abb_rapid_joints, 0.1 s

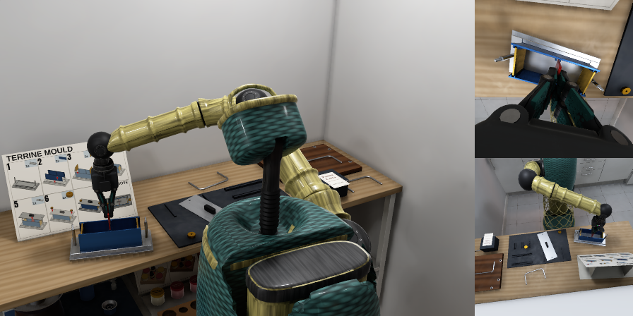R joints 118 0 68 84 122 74 85, 694 250 144, 0 0 -100, -20 -98 0, 3. Torso joints 592. Base. Camera -885 509 1073, 82 -38 -43, -41 -91 1
MoveAbsJ [118.4,0.0,67.6,84.2,121.9,73.6,85.2], vmax, fine, tool0;
g_MoveTo 3.4;
Set_torso [591.9];
Set_base [0.0,0.0,0.0];

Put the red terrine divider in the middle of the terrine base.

MoveAbsJ [118.2,-0.1,67.4,84.4,121.7,73.3,85.3], vmax, fine, tool0;
g_MoveTo 0.0;
Set_base [0.2,0.0,0.0];
